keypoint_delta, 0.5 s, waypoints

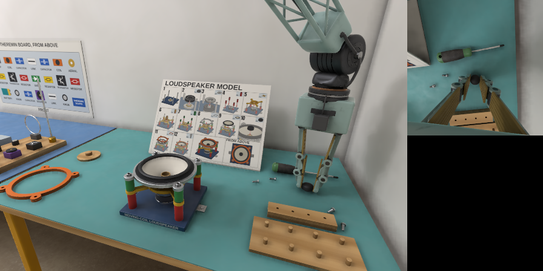R 308 341 545, 0 100 0, 85 0 -53, 30. Camera 375, 1 36 93, 100 -2 0

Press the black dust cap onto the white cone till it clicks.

R393377485506500494496500507
